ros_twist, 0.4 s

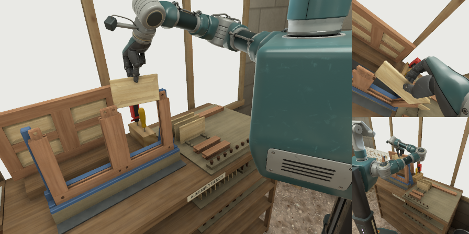R 530 -125 404, 3 1 -100, 92 -39 3, 3, tips 18 37 125, 23 55 125, 9 53 125, -10 43 56, -22 41 51. Base. Camera 69 388 567, 47 -77 -43, -87 -49 -8

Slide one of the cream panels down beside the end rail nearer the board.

twist: {linear: {x: 0.000, y: -0.001, z: -0.003}, angular: {x: -0.03, y: -0.02, z: 0.09}}
gripper: {position: 0.000}
thumb: {thumb_x: -0.003, thumb_y: -0.001, thumb_z: 0.001}
index: {index_x: 0.000, index_y: 0.000, index_z: 0.000}
middle: {middle_x: -0.001, middle_y: 0.004, middle_z: 0.002}
ring: {ring_x: 0.000, ring_y: 0.000, ring_z: 0.000}
little: {little_x: 0.000, little_y: 0.000, little_z: 0.000}
cmd_vel: {linear: {x: 0.000, y: 0.000}, angular: {z: 0.000}}
